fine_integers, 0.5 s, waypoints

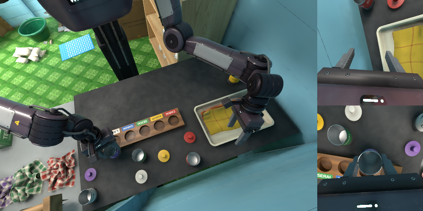R 489 -183 99, 27 4 -96, 16 -99 0, 51. L 632 289 144, 34 -29 -89, -82 37 -44, 75. Base. Camera 654 14 693, -41 10 -91, 40 91 -8
48895,-18277,9895,-30796,-2555,-4344,5104,63208,28907,14360,-15536,24787,-6619,7505,0,0,0

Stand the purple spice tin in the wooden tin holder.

44432,-22899,9681,-30981,-1268,-4373,4121,63209,28871,14408,-15538,24781,-6629,7505,0,-4,-5
